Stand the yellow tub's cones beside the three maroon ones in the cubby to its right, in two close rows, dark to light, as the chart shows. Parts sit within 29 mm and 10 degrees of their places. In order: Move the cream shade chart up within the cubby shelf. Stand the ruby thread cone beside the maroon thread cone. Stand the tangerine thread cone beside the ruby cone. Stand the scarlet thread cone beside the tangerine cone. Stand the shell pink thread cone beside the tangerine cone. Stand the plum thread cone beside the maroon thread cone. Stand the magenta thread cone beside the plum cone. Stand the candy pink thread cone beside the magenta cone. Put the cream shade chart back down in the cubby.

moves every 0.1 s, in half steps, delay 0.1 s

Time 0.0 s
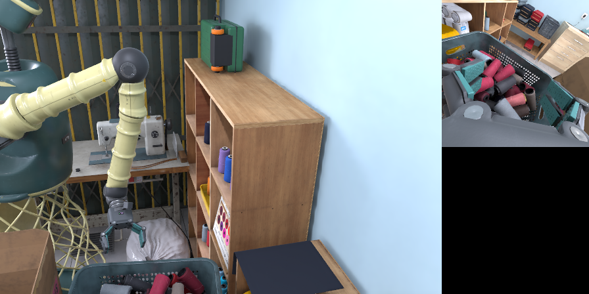C525 R420708499532546417410488458112e425564547

hold
B498500506
B493500520
R499498502 B488500538
R498498506 B483499552
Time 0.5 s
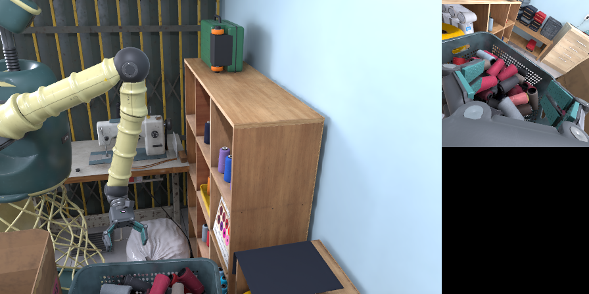C525 R422708504535546419412488455112e425564550

R500498506 B480499560
B481499558
B484499549
B488500534
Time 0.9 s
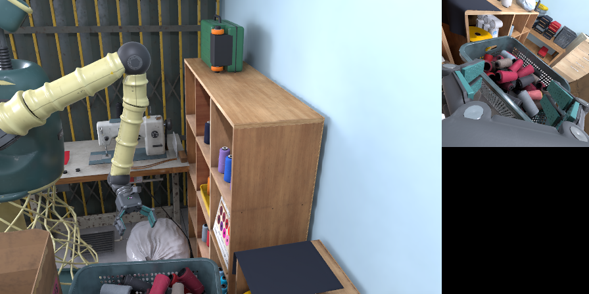C525 R427708528549546426421488440112e422563573

R502502497 B494500516
R500500496
hold
hold
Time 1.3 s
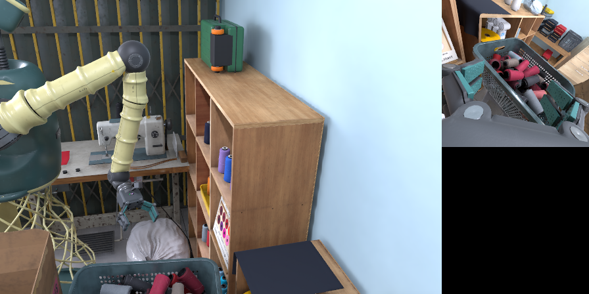C525 R428708534552546428423488437112e420564581

hold
hold
hold
R501500498501502498500
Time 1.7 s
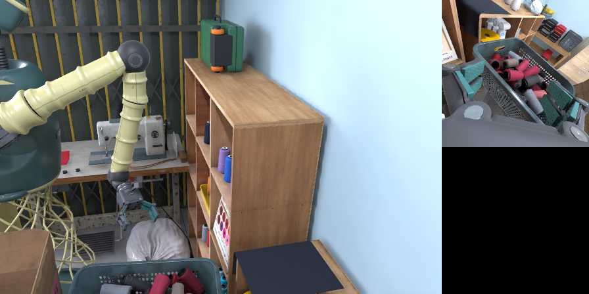C525 R427708534552546428423488437112e420563581

R498500499504504498500
R498500499505506496500
R499498497505508496500e506494475
R502498497508510495500
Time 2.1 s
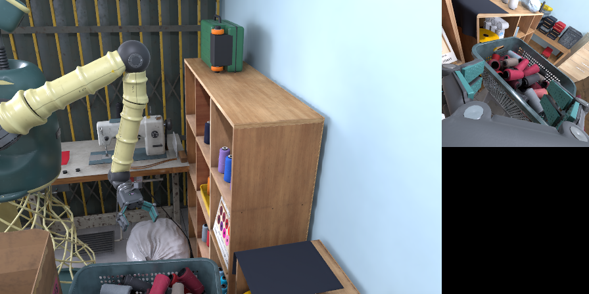C525 R427708533550547427421491439112e421563579

R501500494510512492500
R500500496511514490500e507492462
R499498497512516491500
R500498496513518490500e507486450
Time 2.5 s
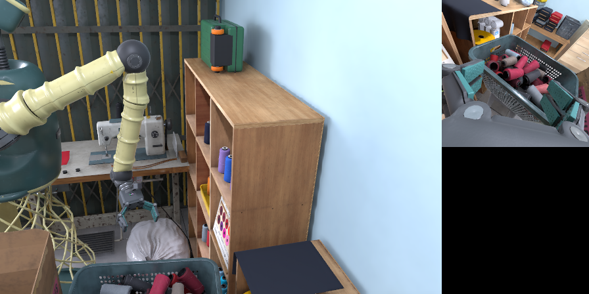C525 R428708533546550426415500447112e422561572

R501498494513520490500e508488441
R500498493515522488500e508488437
R500498496517524487500e505488435
R500498496518526485500e502488431
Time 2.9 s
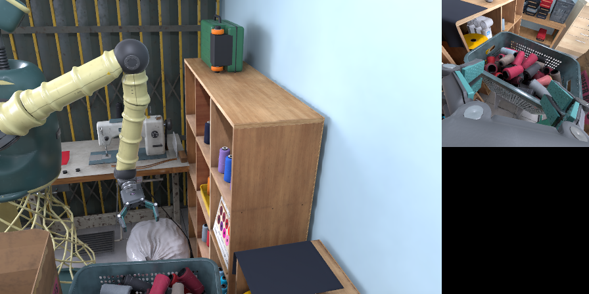C525 R428707531539554425408513462112e424559560

R501496494518528485500e501490426
R501494494518528485500e499490422
R503494495519530484500e497490421
R500496496519532484500e495494420
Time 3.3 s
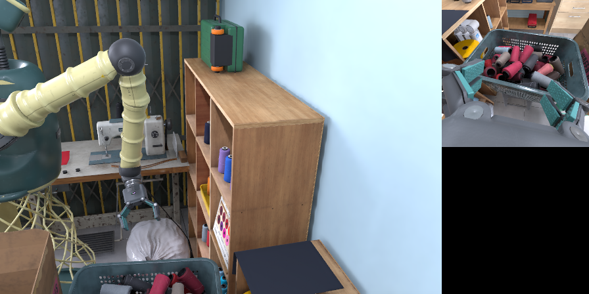C525 R428706530529561426405528485112e424556544

R502494497519534484500e493496416
R502494497519534484500e489496411
R505492496519534484500e486498412
R505490496519536484500e483498410
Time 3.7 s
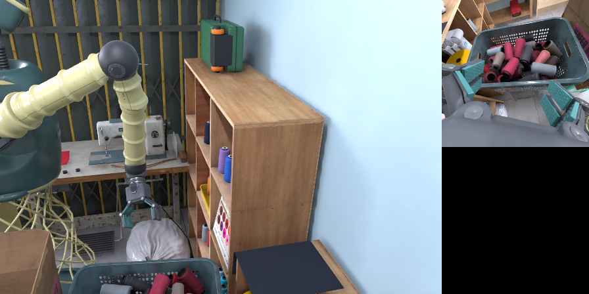C525 R428705529519569430409540514112e422555526

R504490498519536484500e481502409
R504490500519536484500e479506412
R507488500519538484500e476506413
R506488499518538485500e473508413
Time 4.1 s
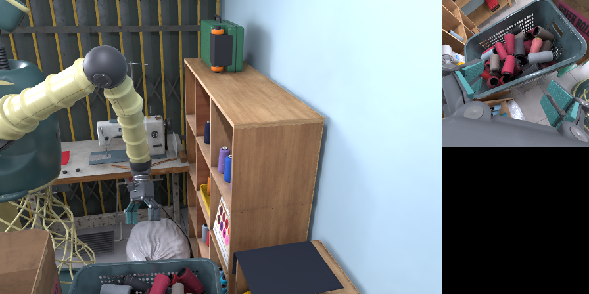C525 R430703529510577437423546545112e418555506

R505488496518538485500e471512414
R507486497517538487500e469514417
R508484498517536487500e467514421
R507484500516536489500e467516424
